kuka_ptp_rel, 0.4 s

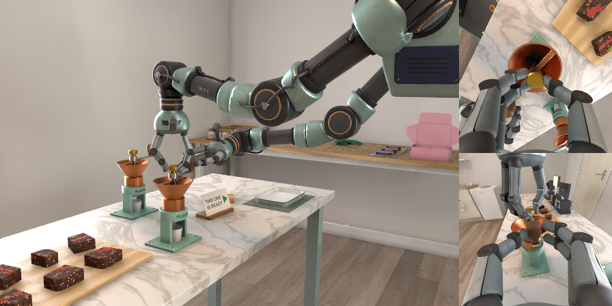R joints 33 -4 50 79 -74 -5, 631 23 206, 21 96 -17, 98 -21 0, 24, tips 0 -21 145, 12 20 147, -12 20 146. L joints 49 -14 56 -9 -105 -138, 637 112 208, -1 0 -100, 83 55 -1, 16, tips 0 18 144, 12 -18 146, -12 -13 145. Torso joints 842. Base. Camera 14 1005 422, 45 -88 -16, -89 -46 1

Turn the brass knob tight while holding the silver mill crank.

R: GRIP(20.9)
L: PTP_REL {A1 0.10, A2 0.02, A3 -0.19, A4 0.10, A5 0.06, A6 -2.08}
L: GRIP(1.4)
L: SET_middle({middle_x 0.0, middle_y -1.0, middle_z 0.8})
